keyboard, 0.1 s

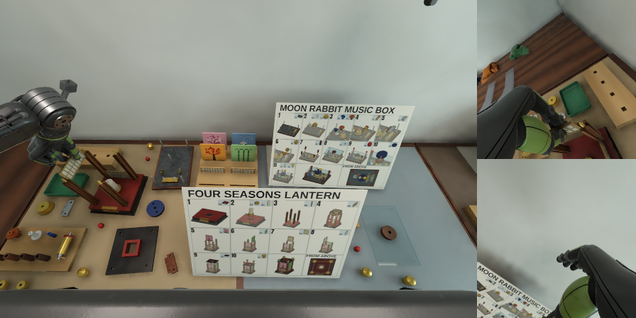R 290 113 434, 0 100 -1, 0 1 100, 96, tips 15 -12 123, 21 106 124, 4 106 125, -13 107 122, -28 104 102. L -474 477 340, 4 100 7, 100 -4 6, 0, tips 15 -39 124, 24 -51 126, 7 -54 125, -10 -43 56, -22 -42 50. Base. Head 0 55. Camera 684, 0 82 57, 100 0 0

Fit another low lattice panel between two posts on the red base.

L> d1 f14 k1 e2 j1
